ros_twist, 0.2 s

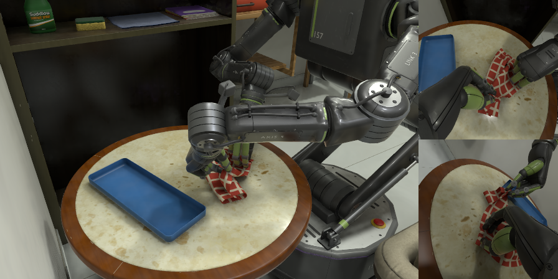R 389 42 581, 1 3 -100, 83 55 3, 17, tips 16 33 123, 24 65 125, 6 65 125, -10 41 63, -22 40 58. L 499 113 639, -63 1 -78, -38 87 32, 0, tips 14 -40 125, 24 -50 126, 6 -52 126, -10 -43 56, -22 -42 51. Base. Camera 831 655 1087, -41 -76 -51, -88 48 -1

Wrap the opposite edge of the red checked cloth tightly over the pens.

right_twist: {linear: {x: 0.003, y: 0.006, z: 0.001}, angular: {x: 0.00, y: 0.00, z: 0.00}}
right_gripper: {position: 0.014}
right_thumb: {thumb_x: 0.004, thumb_y: 0.027, thumb_z: -0.010}
right_index: {index_x: -0.006, index_y: -0.016, index_z: -0.005}
right_middle: {middle_x: 0.000, middle_y: -0.014, middle_z: -0.005}
right_ring: {ring_x: 0.000, ring_y: 0.000, ring_z: 0.000}
right_little: {little_x: 0.000, little_y: 0.000, little_z: 0.000}
left_twist: {linear: {x: 0.000, y: 0.000, z: 0.000}, angular: {x: 0.00, y: 0.00, z: 0.00}}
left_gripper: {position: 0.000}
left_thumb: {thumb_x: 0.000, thumb_y: 0.000, thumb_z: 0.000}
left_index: {index_x: 0.000, index_y: 0.000, index_z: 0.000}
left_middle: {middle_x: 0.000, middle_y: 0.000, middle_z: 0.000}
left_ring: {ring_x: 0.000, ring_y: 0.000, ring_z: 0.000}
left_little: {little_x: 0.000, little_y: 0.000, little_z: 0.000}
cmd_vel: {linear: {x: 0.000, y: 0.000}, angular: {z: 0.00}}
